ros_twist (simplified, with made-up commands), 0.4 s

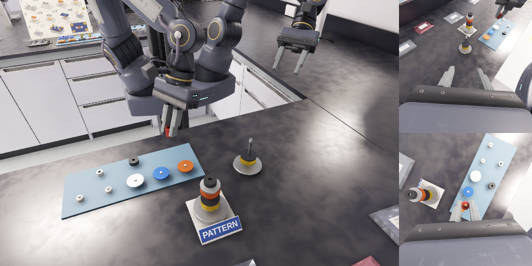R 484 -157 157, 18 -33 -93, -87 -49 1, 17. L 416 235 219, 43 -61 -67, -82 -57 0, 53. Base. Camera 961 -252 528, -73 27 -63, 37 93 -3

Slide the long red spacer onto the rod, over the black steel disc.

right_twist: {linear: {x: 0.091, y: 0.275, z: -0.002}, angular: {x: -0.01, y: 0.01, z: 0.23}}
right_gripper: {position: 0.009}
left_twist: {linear: {x: 0.000, y: 0.001, z: 0.000}, angular: {x: 0.00, y: 0.00, z: 0.00}}
left_gripper: {position: 0.053}
cmd_vel: {linear: {x: 0.000, y: 0.000}, angular: {z: 0.000}}
